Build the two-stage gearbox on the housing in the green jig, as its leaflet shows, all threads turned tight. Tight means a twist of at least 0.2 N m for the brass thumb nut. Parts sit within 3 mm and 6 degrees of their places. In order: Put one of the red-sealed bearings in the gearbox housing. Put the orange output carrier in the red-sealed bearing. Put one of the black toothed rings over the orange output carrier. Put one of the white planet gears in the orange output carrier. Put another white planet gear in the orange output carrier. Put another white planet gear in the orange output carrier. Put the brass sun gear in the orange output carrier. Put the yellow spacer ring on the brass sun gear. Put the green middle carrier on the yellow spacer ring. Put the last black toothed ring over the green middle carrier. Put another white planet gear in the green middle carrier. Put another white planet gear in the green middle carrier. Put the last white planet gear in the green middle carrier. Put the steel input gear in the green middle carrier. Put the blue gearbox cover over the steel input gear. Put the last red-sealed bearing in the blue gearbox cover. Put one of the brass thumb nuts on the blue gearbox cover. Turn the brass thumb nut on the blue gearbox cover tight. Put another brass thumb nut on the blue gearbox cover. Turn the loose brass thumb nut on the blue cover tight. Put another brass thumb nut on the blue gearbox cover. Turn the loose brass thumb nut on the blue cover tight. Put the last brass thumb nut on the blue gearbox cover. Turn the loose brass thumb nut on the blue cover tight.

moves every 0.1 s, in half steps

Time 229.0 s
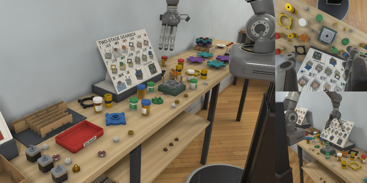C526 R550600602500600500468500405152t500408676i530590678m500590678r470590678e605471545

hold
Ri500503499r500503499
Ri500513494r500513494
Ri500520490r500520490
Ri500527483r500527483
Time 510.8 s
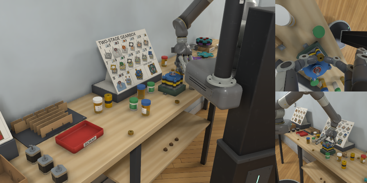C526 R570642589506597477525476406017t500477658i530614666m500518661r470618663e611505551

R500500500500506500500i500495503m500491495r500492506
R500500500500516500500i500496503r500492506
R500500500500538500500i500498501r500492505
R500500500500560500500r500492505
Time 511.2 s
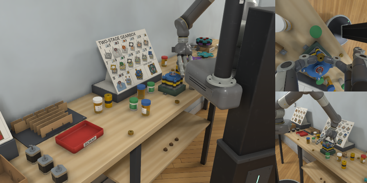C526 R570642589503597476510476404017t500477658i530608670m500518661r470609669e612505551

R500500500500580500500
R500500498500594500500i500496502r500494504
R500500498500600502500i500494503r500495503
R500500498500602502500i500494503
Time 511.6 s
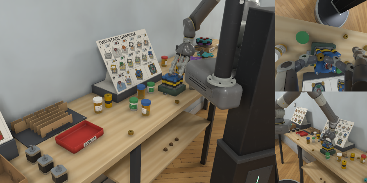C526 R570642589484597482439476425017t500477658i530604672m500517661r470601674e616501547

R502500498500602500500i500494503r500499500
R500500498500602500500i500494503
R500500498498602500500i500494503r500499500
R500500498498602500500r500497501
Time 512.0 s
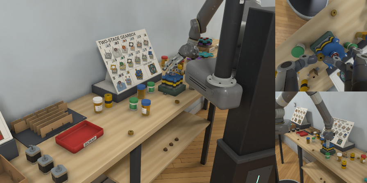C526 R570642589476597498403476492017t500477658i530597676m500517661r470599674e615494542

R500500498500602500500
R500500498500600500500i500498501r500496501
R498500498500598500500
R498500500500594500500
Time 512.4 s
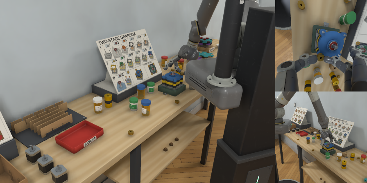C526 R570642589480597514420476554017t500477658i530595676m500517661r470595676e603488537

R498500500500580500500
R498500500500560500500
R498500500500532500500
hold
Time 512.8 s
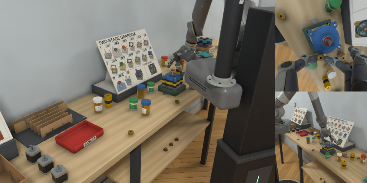C526 R570642589488597521454475585017t500477658i530595677m500518661r470595676e590485534

hold
R500500502500496500500t500504498m500493496
R500500502500494500500t500501500m500498499
R500500500500484500500t500499500m500501500
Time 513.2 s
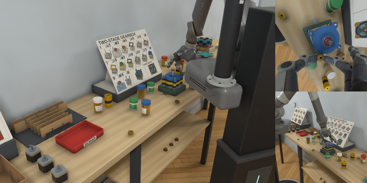C526 R570642589487597521450476583017t500477658i530595677m500518661r470595676e590485534

R500500500500472500500t500498500m500502500
R500500500500448500500t500496500m500504500
R500500500500424500500m500504500
R502500502500408500500i500504498m500504500r500504498e575522521
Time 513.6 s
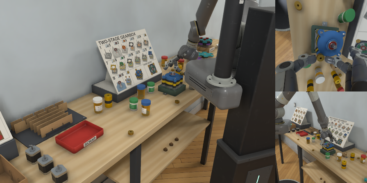C526 R570642589480597513418476552024t500474658i530595677m500521661r470595676e601487536

R502500502498398500500t500501500i500516491r500517491
R498502500498392500500i500520488m500501499r500520489
R500502502498390502500i500519487r500516490
R500500502498392502500i500515489r500513491e535540526
